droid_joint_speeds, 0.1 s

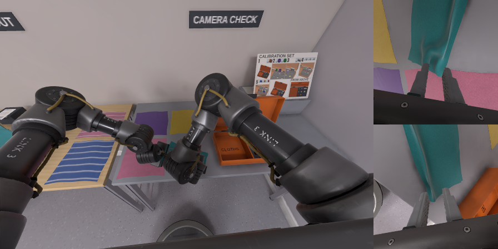R joints 96 -18 -135 120 -78 -27 168, 417 -93 59, 48 -23 -85, 76 -37 53, 25. L joints 90 14 -124 116 -46 -44 66, 495 70 58, 48 -23 -85, -76 37 -53, 25. Torso joints 815. Base. Head -5 46. Camera 130 -7 661, 69 -6 -72, -9 -100 0

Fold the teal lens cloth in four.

[0.07, 0.10, 0.07, 0.06, 0.07, 0.01, -0.19, 0.67, 0.01, -0.01, 0.06, -0.01, -0.03, 0.09, 0.15, 0.67, 0.001, 0.000, 0.000, 0.00, 0.00, 0.00]
